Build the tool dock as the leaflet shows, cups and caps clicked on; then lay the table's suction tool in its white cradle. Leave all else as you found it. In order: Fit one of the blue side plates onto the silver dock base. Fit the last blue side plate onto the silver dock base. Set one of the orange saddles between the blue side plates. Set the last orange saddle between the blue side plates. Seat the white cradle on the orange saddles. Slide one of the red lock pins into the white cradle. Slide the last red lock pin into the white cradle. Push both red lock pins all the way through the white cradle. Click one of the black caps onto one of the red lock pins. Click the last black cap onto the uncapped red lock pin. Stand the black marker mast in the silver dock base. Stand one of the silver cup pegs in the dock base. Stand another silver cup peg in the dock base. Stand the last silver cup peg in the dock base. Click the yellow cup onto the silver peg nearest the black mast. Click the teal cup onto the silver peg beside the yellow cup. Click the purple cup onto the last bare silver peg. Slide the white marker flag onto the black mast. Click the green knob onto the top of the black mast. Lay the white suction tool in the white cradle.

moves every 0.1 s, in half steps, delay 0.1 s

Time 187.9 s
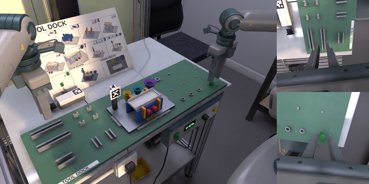C541 R586647443500600500579500562036e671584435 L433622362500600500567500425021e440573279

hold
hold
hold
R498498498
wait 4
R502514498
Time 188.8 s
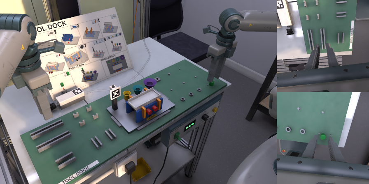C541 R586647443500600500579500562036e671584435 L433622362500600500567500425021e440573279

R502526498
R502534498
R502528498
R500518498
hold
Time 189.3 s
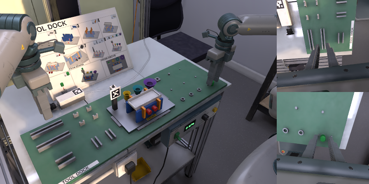C541 R586652443500600500579500562036e671586436 L433622362500600500567500425021e440573279

hold
hold
R502498498500500500464
hold
hold
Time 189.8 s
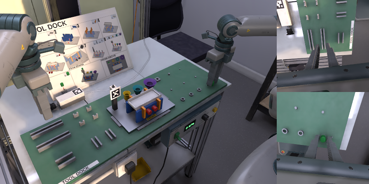C541 R585653443500600500579500562018e671586436 L433622362500600500567500425021e440573279

hold
R502494500
R500478500
R495456497e489476494
R469438485e462454494
R438430470e432436496
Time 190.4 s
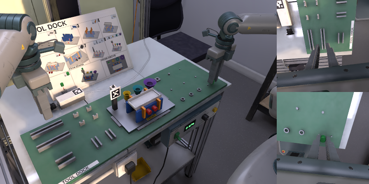C541 R585649443500600500579500562018e671585435 L433622362500600500567500425021e440573279

R405436458e402428499
R386444449e382428498
R375452445e373432496
R370458443e369438492
R370460441e368444486
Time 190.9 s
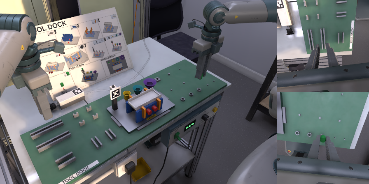C541 R566638435501600500579500562018e653572435 L433623362500600500567500425021e440573279

R370460441
R370460441
R370460441
R370462441
R370462441e365472460
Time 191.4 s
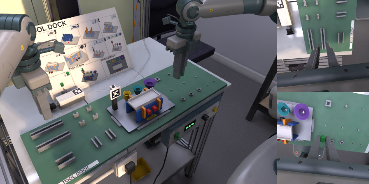C541 R539630424501600500579500562018e627562431 L433623362500600500567500425021e440573279

R370462443e366476454
R370460443
R372460443
R372460443
R372460443
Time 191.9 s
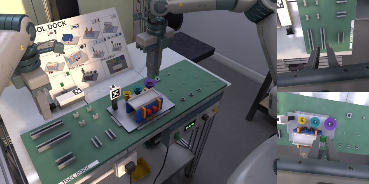C541 R513622413501600500579500562018e601557422 L433623362500600500567500425021e440573279

R372462443
R375464445
R381470448
R401486454
R423502465
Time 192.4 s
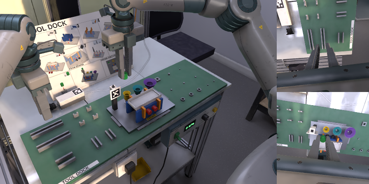C541 R488615403501600499579500562018e575558409 L433623362500600500567500425021e440573279

R453516476
R478522488
R493516495
hold
hold
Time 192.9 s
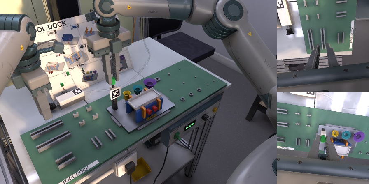C541 R480618399500600500579500562018e564562403 L433623362500600500567500425021e440572279

hold
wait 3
R506498501
Re497498494
hold
hold
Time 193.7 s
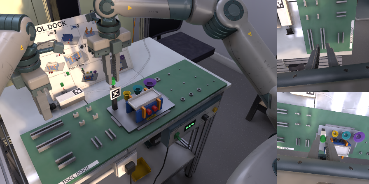C541 R480619399500600500579500562018e565562404 L433623362500600500567500425021e440573279

hold
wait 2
R504502501
R504506499
R502510500
R502512500
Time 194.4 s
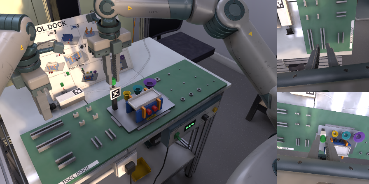C541 R480619399500600500579500562018e565561403 L433623362500600500567500425021e440573279

R502512500
R504512499
R504512499
R504512499
R504512499
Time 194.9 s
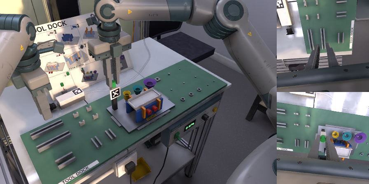C541 R480622399500600500579500562018e565562404 L433623362500600500567500425021e440573279

R504514499
R502518500
R502520500
hold
hold
hold
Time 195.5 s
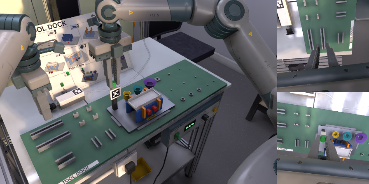C541 R480622399499600500579501561018e565562405 L433622362500600500567500425021e440573279

R502512502
R504506501500500498514
hold
R504502499
hold
R506490497 L504496501500500500540
R504476499 L504494524
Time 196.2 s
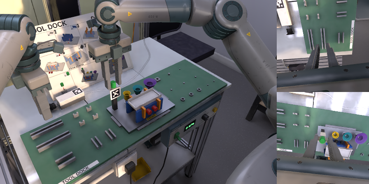C541 R480623400500600500579500561032e565563405 L433623362500600500567500425021e440573279

R509458505 L503494552
R538452522 L503506587
R573454544 L503522611
R604468563 L504540627
R618482573 L505548633e521518630
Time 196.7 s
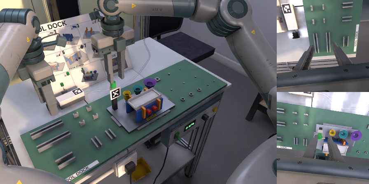C541 R484617402500600500579500561032e569560406 L433623373501600500567500425061e442572290

R622492574 L503554635e525524634
R624496574 L501556634
R624500574 L502556628
R627500575e619500552 L502556619
R627500575500500500500 L503554599
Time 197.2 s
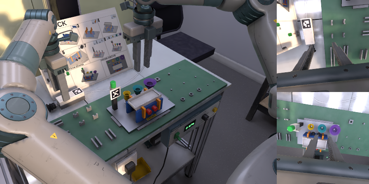C541 R507615416500600500579500561032e593556419 L433634399501600499567499425061e447576316

R627500575 L503550579
R625500576 L502542548
R624500574 L501534526
R624500574
R624500574e606526526
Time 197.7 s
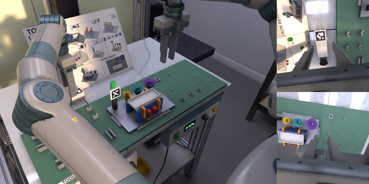C541 R532615432499600500579501561032e617558428 L434644414500600499567499425061e451584331

R620502572
R613506568
R597512556
R577518546
R550522528 L500500498
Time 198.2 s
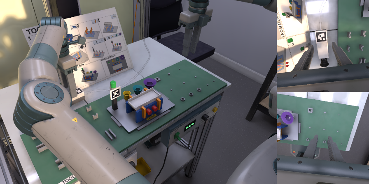C541 R555616446499600500579501561032e639564432 L434645415500600500567500425061e451584331

R527522516
R511516504
hold
R502502498
hold
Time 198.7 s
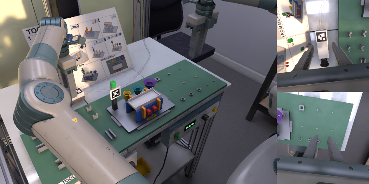C541 R561620450500600500579500561032e644568434 L434645415500600500567500425061e451585331

hold
hold
hold
R497498496 L499498496
hold
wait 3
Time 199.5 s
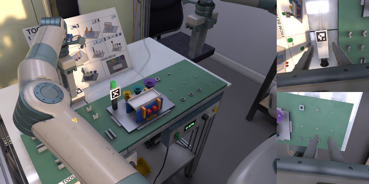C541 R561620449500600500579500561032e644568434 L433645415500600500567500425061e451585331

L502514498500502500500
L500528498500506500500
L500540498500508500500
L500540498500508500500
L500532498
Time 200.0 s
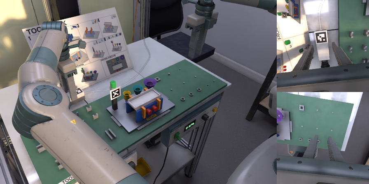C541 R561620449500600500579500561032e644568434 L433649415500600500564500423061e450586331

L500524498500504502500
hold
L502508498500502500500
hold
hold
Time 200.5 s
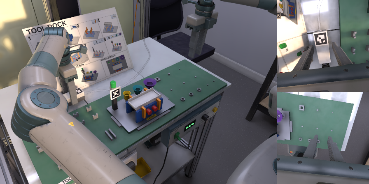C541 R561620449500600500579500561032e644568434 L433653415500600500562500422061e449588330

hold
L500498498500500500460
L500498498500500500460
L500498498500500500460
L502498498500500500490
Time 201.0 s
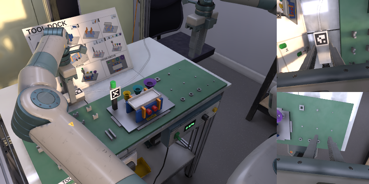C541 R561620449500600500579500561032e644568434 L433654415500600500562500422039e449589331

L502494498502500500490
L502476498502500500490
L506452499
L527426505e529464517
L557408514
L584400526
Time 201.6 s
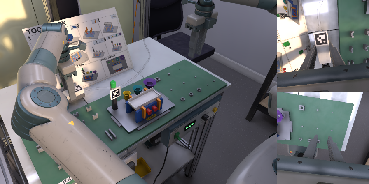C541 R561620449500600500579500561032e644568434 L434648415500600500563500422039e450586331

L603402531
L612406535
L616410537
L618410536500502500500
L620412534
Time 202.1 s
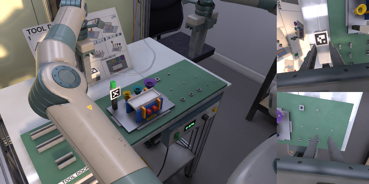C541 R561620449500600500579500561032e644567434 L453630421500600500562500422039e461576337

L624416523
L625422509
L626432480e548448494
L624446452e527442467
L618464423e502442441
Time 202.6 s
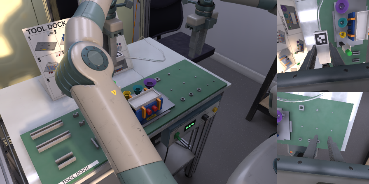C541 R561620450500600500579500561032e644567434 L477614425499600500562501421039e475567342

L611480404e487446427
L605494390e480454422
L598510388e479462425
L586536398e475476437
L570560415498502498500e474492456
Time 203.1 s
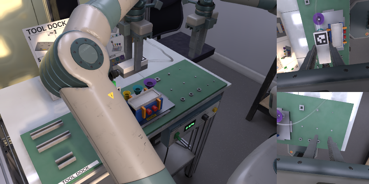C541 R561620449500600500579500561032e644568434 L499610408499600501562501421039e473555327

L549576441e474506478
L528578465e475518494
L511566482e478520504
L505548491e483518505
L501526494e490512504
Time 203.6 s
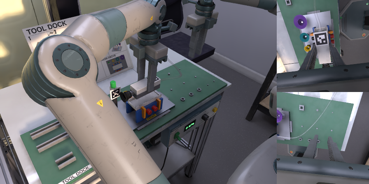C541 R561620450500600500579500561032e644568434 L509624397499600500561501421039e469555322

hold
hold
hold
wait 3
L500502498
L500506498
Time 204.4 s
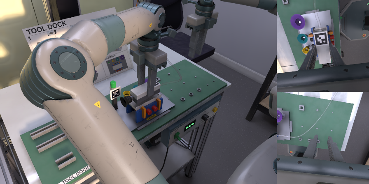C541 R561620449500600500579500561032e644568434 L509627397499600500561500421039e468556322

L500510498
L500512498
L500512498
L499512496
L499512496
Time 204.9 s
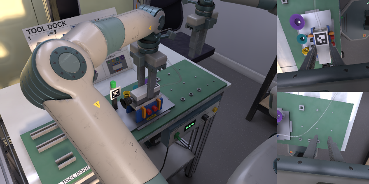C541 R561620449500600500579500561032e644568434 L509629397499600500561500421039e468557323

L499512496
L499512496
L502510498
L502506498
hold
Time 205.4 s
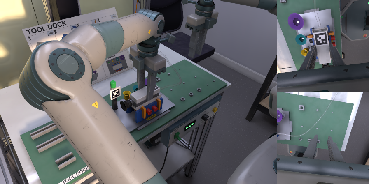C541 R561620449500600500579500561032e644568434 L509632397499600500561500421039e467558323

hold
L499502496500500500514
hold
hold
L500498498
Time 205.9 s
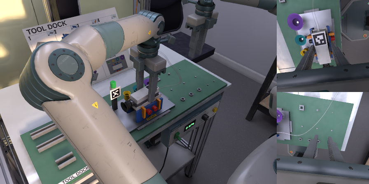C541 R561620449500600500579500561032e644568434 L509633397500600500561500421053e467558323

L500492498
L500466498
L501436494
L504410477e516468473
L509398458e517460458
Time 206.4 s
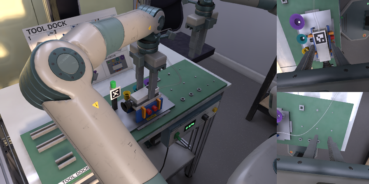C541 R561620450500600500579500561032e644568434 L509628397500600500561500421053e467557323

L511404445e514460451
L510418443500500500540
L508438454500500500540
L506456464500500500535
L504472477
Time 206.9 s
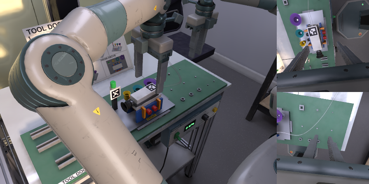C541 R561620449500600500579500561032e644568434 L510611388499600500561501421100e470550314

hold
hold
hold
hold
hold
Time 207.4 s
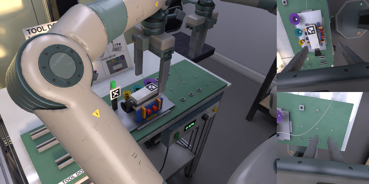C541 R561620449500600500579500561032e644568434 L511609386500600500561500421100e470549312

hold
hold
hold
hold
hold
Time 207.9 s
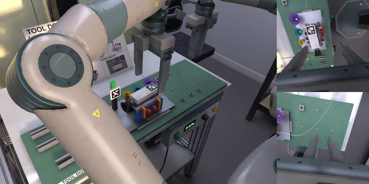C541 R561620449500600500579500561032e644568434 L511609386499600500561500421100e470549312

done
